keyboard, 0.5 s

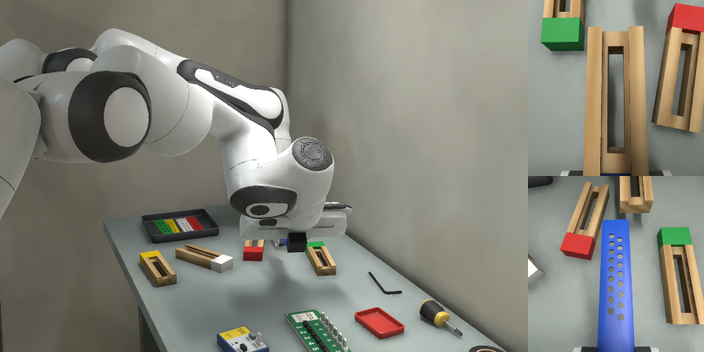R 54 505 1201, -10 79 60, 99 1 14, 24. L 39 533 1469, 9 89 -45, -99 3 -14, 40. Camera 596, 0 30 95, 100 -1 0

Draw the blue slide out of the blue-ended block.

R> a84 r4 w59 k6 q6 l9 x24 L> d16 f29 w57 q1 l3 x10
